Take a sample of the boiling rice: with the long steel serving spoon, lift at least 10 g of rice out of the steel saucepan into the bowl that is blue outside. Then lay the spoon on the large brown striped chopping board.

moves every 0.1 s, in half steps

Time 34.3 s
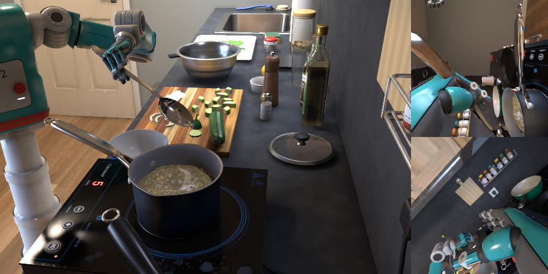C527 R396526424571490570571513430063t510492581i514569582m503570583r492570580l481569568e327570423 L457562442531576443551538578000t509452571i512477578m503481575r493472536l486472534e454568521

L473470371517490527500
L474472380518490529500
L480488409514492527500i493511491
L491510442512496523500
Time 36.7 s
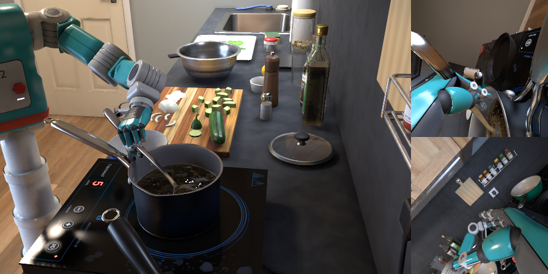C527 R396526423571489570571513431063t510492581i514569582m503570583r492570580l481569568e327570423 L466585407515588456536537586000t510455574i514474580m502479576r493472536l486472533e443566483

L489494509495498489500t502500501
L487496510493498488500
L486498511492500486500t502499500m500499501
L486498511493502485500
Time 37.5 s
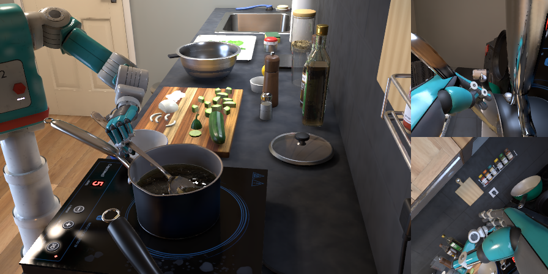C527 R396526423571489570571513431063t510492581i514569582m503570583r492570580l481569568e327570423 L463585409533578447543537582000t510455574i514474580m503479577r493472536l485472534e445575492

L486506508491500482500t503498499i495508495
L486508508487500480500t503495497i494509494m500501499
L489508509487500480500t504492494i493511492m499503497
L489506509490500480500t505489491i492513490m499505496
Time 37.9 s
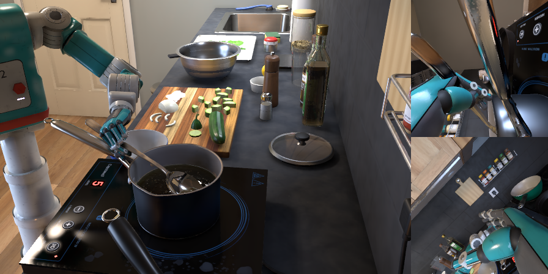C527 R396526423571489570571513431063t510492581i514569582m503570583r492570580l481569568e327570423 L461586410544568441548537579000t510454574i514475580m503480576r493472536l485472534e445579496

L488496507492500484500t506487488i491514489m499505495
L489484509495500489500t506485485i492513489m499506494
L486478511496500493500t506486486m499506494
L482478513497500495500t506487488
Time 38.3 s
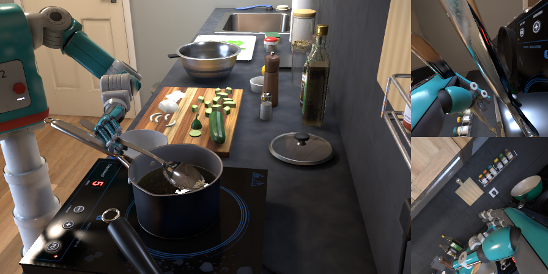C527 R396526423571489570571513431063t510492581i514569582m503570583r492570580l481569568e327570423 L458584412549561438552536578000t510452571i512477578m502481574r493472536l485472534e445581498

L481476514497500495500t506488489m499505496
L480474517497500495500i493511491
L480480517497500495500
L481488514496500490500
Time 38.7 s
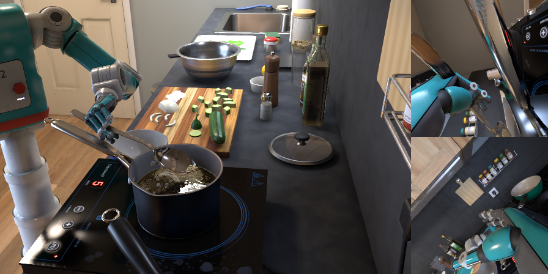C527 R396526423571489570571513431063t510492581i514569582m503570583r492570580l481569568e327570423 L454579414552558437553536577000t509452571i513476579m503481575r493472536l485472534e445582500

L482498513492500484500i492513489
L485506514490500480500
L488506512492500484500
L492504510493500488500
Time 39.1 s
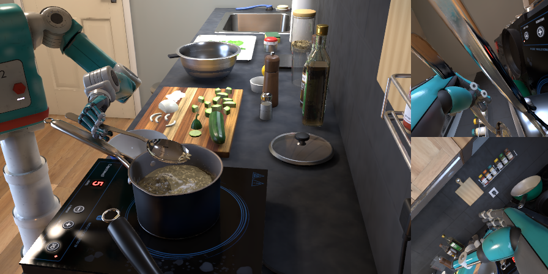C527 R396526423571489570571513431063t510492581i514569582m503570583r492570580l481569568e327570423 L452580416558548434557533575000t509452571i513477578m503481575r493472536l485472534e443585503

hold
hold
hold
hold
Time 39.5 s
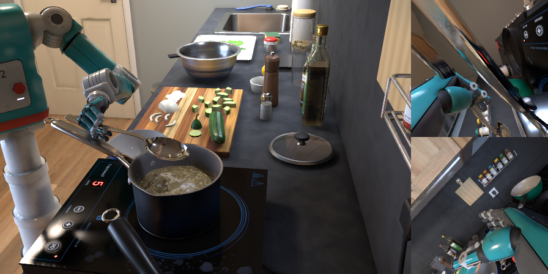C527 R396526423571489570571513431063t510492581i514569582m503570583r492570580l481569568e327570423 L451580417559545433558534574000t509452571i512477578m503481575r493472536l485472534e443586504

L499500503i493511490
L502500503
Li494510491
Li494510492
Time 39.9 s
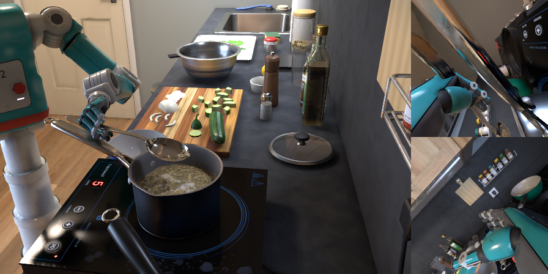C527 R396526423571489570571513431063t510492581i514569582m503570583r492570580l481569568e327570423 L452580417559546434558533574000t509452571i512478577m503481575r493472536l485472534e443586504

hold
hold
Li492512489
hold
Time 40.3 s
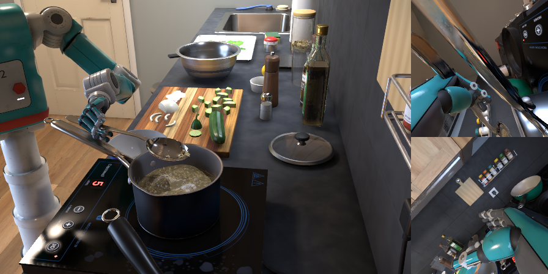C527 R396526423571489570571513431063t510492581i514569582m503570583r492570580l481569568e327570423 L452580417559546434558533574000t509452571i513477578m503481575r493472536l485472534e443586504

L497496507502502503500i493512490
L497490511506506510500i494509492
L502486515511508519500
L506482517515510524500i493511491
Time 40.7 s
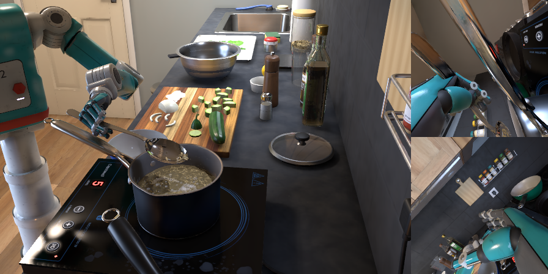C527 R396526423571489570571513431063t510492581i514569582m503570583r492570580l481569568e327570423 L452579418553553434558534574000t510451571i512478578m503481575r493472536l485472534e445583505

L509482518516512526500i494510492
L510486517517512527500
L513492513518512526500i493512490
L516498511517512525500
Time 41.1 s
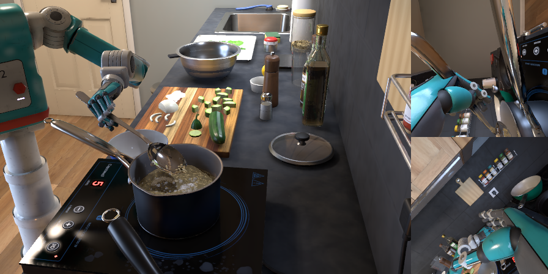C527 R396526423571489570571513431063t510492581i514569582m503570583r492570580l481569568e327570423 L454577421535571438557536574000t510451571i513477579m503481575r493472536l485472534e450576505

L518504510516510523500
L520510506515510521500t506489490
L520514502513508520500
L515518498510506517500
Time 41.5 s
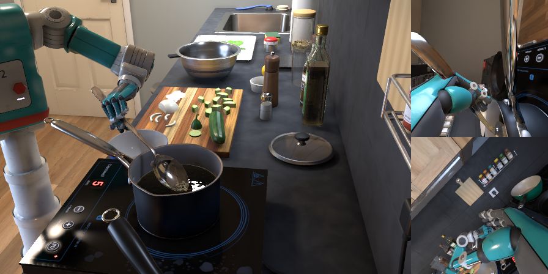C527 R396526423571490570571513431063t510492581i514569582m503570583r492570580l481569568e327570423 L458580422518582445556537574000t509452571i512477578m503481575r493472536l485472534e451573502

L514520496509504511500t506488489
L513520494508504509500
L510518496
L503518501
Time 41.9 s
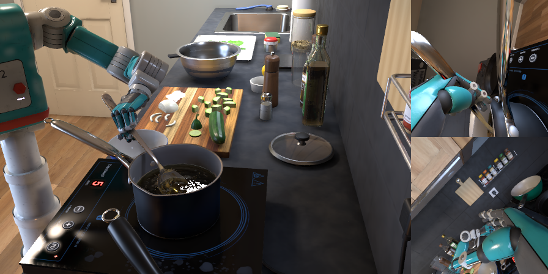C527 R396526423571489570571513431063t510492581i514569582m503570583r492570580l481569568e327570423 L461584421510586450556537574000t509451571i512477578m503481575r493472536l485472534e449572498

L499516503
L499512503499500498500t506489490i494510491
L499508503t503494495i497505496m500502498
Lt500501500i500499500m500499500
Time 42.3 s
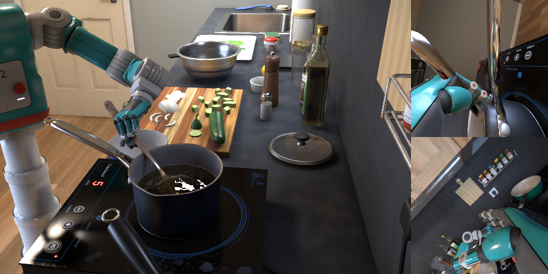C527 R396526423571490570571513431063t510492581i514569582m503570583r492570580l481569568e327570423 L462587421510586449556537574000t509452571i512478578m503481575r493472536l485472534e449574498

Lt500502500i501498501m500498500
Lt500504501i501498501m500496500
Lt499517506i501490501m501486504r500501501l500501501
Lt499528510i502486503m501485506r500501504l500501502
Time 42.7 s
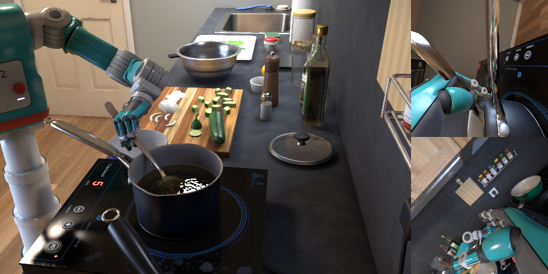C527 R396526423571489570571513431063t510492581i514569582m503570583r492570580l481569568e327570423 L462587421511586449556537574000t511454571i514473579m503478574r494472537l485473534e449574498

Lt499536511i502486503m501483508r500501503l501501504
Lt499529511i502487504m500484507r500502503l500500502
Lt498523510i503487503r500501503l500500501
Lm500483508r500500503l500500501
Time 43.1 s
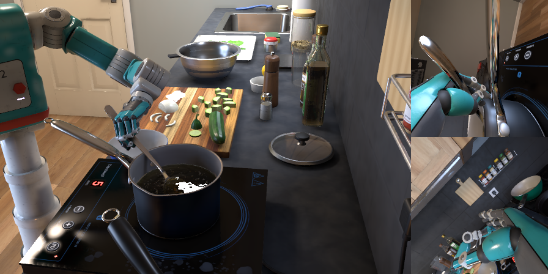C527 R396526423571490570571513431063t510492581i514569582m503570583r492570580l481569568e327570423 L462587421511585449556537574000t511460574i514471578m503471577r494474541l485473537e449574498

Lt498522509i503486504r500500503l501501502
Lr500500502
hold
Ll500500501
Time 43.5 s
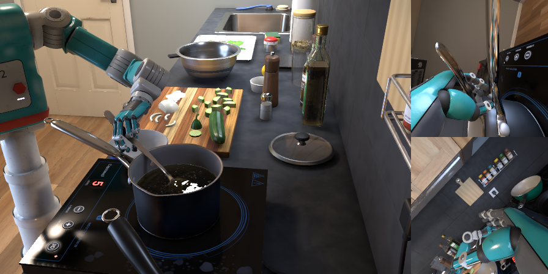C527 R396526423571489570571513431063t510492581i514569582m503570583r492570580l481569568e327570423 L462587421511585449556537574013t509481582i517457582m503458583r494474544l486474539e449574498

Li499500500
Lt501500500m501500500
hold
Lt501499500i499501501
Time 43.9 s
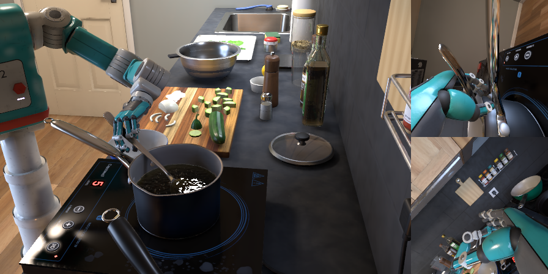C527 R396526423571489570571513431063t510492581i514569582m503570583r492570580l481569568e327570423 L462587421511585449556537574014t509482582i516457582m504458583r494474544l486474539e449574498

hold
hold
hold
hold
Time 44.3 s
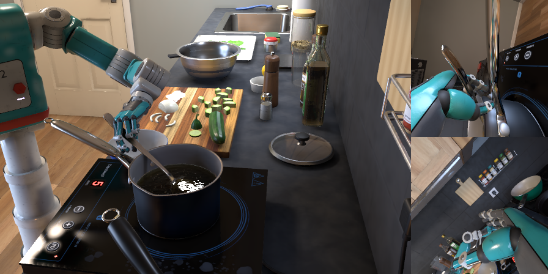C527 R396526423571489570571513431063t510492581i514569582m503570583r492570580l481569568e327570423 L462587421511585449556537574013t510481582i516458583m504458583r494474544l486474539e449574498

hold
L495498503
hold
hold
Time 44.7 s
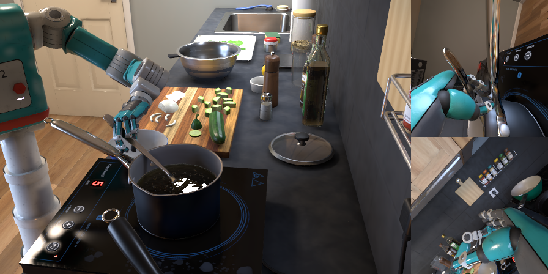C527 R396526423571489570571513431063t510492581i514569582m503570583r492570580l481569568e327570423 L461587421511585449556537574013t510481582i516458583m504458583r494474544l486474539e449574498

hold
hold
hold
hold
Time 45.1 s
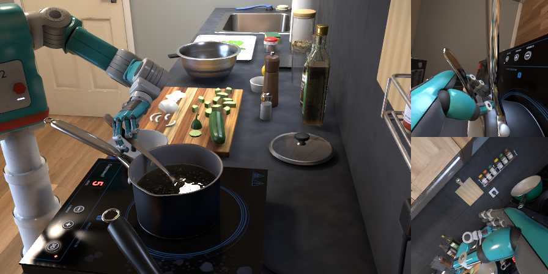C527 R396526423571489570571513431063t510492581i514569582m503570583r492570580l481569568e327570423 L461587421511585449556537574013t510481582i516458583m504458583r494474544l486474539e449574498

hold
L494498506497498499500
L491496508492494498500
L487496510489490497500
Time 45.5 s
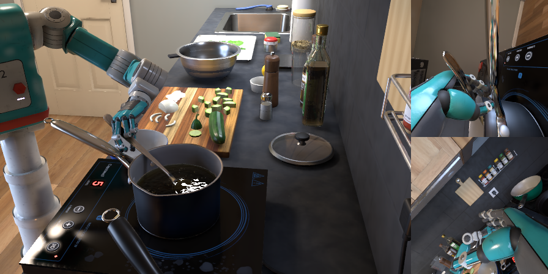C527 R396526423571489570571513431063t510492581i514569582m503570583r492570580l481569568e327570423 L461587421512584447555538574013t510481582i516458583m504458583r494474544l486474539e449575500

L486494511486488497500t500494500i500506500m500505500
L487494510486490497500
L489496509487492498500t500493499i500507499m500505500
L491498505493494500500t500493500i500507499m500505500e502502511
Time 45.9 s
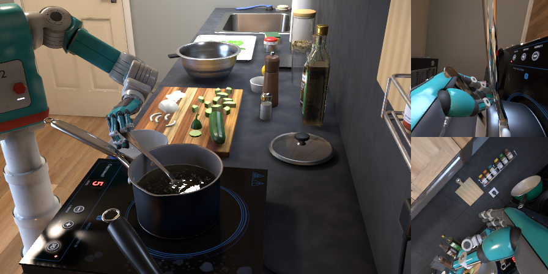C527 R396526423571490570571513431063t510492581i514569582m503570583r492570580l481569568e327570423 L459586422518578441550545574002t510475582i516463583m504463583r494474544l486474539e449578505

L495498503m500505500
Lt501494498i499503499m500503499
L498498504t503480489i497510495m499509494r500500499l500500499
Lt506468476i495517491m498515489r500500498l500500498
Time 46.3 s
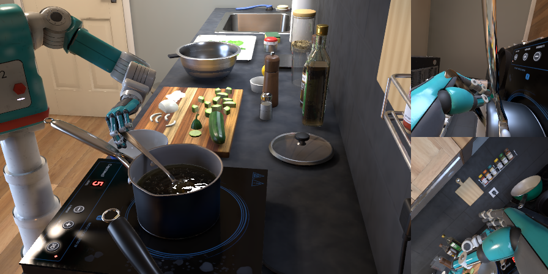C527 R396526423571489570571513431063t510492581i514569582m503570583r492570580l481569568e327570423 L458586422519578440549545574000t510470582i515467583m504466582r494474544l486474539e449578506

Lt507467472i494519488m498517487
Lt506472478i496517490m499515490r500500498l501500498
Lt504481488i497511494m499510494r500500498
Lt502495498i498506497m500501500l501500498
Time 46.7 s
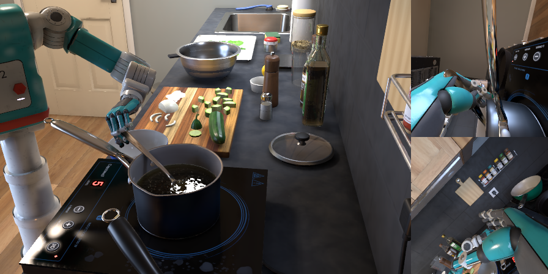C527 R396526423571490570571513431063t510492581i514569582m503570583r492570580l481569568e327570423 L458586423519578440549545574000t510457575i514472581m503476576r494474541l486474537e449578506

Lt502500501i498507496r500500498
Lm500499501
Lt502497499r500500498l500500499
Lt502496498
